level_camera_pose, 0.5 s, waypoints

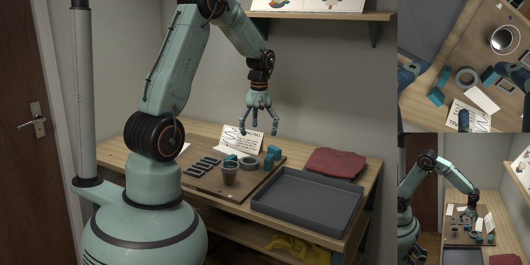R 202 473 1204, -1 100 -1, -85 0 52, 100, tips 0 -62 147, 48 28 147, -48 28 147. Base. Camera 1489, -1 37 93, 100 2 0
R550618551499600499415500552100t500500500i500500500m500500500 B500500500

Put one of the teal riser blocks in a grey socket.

R563640568500600500412500548064t500516500i482490500m517490500
